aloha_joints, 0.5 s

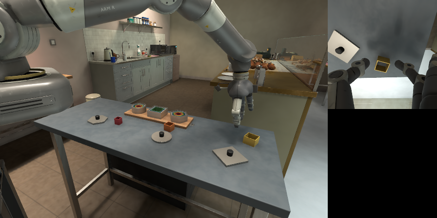R joints 23 69 15 54 -44 67 -40, 764 -244 953, 2 -13 -99, 96 29 -2, 61, tips 0 -43 176, 30 119 162, 0 41 178, -30 124 157. Torso joints 906. Base. Camera 77 -549 1271, 59 71 -38, 77 -64 0
[0.407, 1.202, 0.263, 0.935, -0.762, 1.173, -0.695, 0.40, 0.000, -0.043, 0.176, 0.030, 0.119, 0.162, 0.000, 0.041, 0.178, -0.030, 0.124, 0.157, 0.906, 0.000, 0.000, 0.000]

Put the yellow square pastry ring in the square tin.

[0.403, 1.428, 0.201, 0.550, -0.745, 1.328, -0.656, 0.41, 0.000, -0.044, 0.176, 0.030, 0.124, 0.157, 0.000, 0.042, 0.178, -0.030, 0.124, 0.158, 0.906, 0.000, 0.000, 0.000]
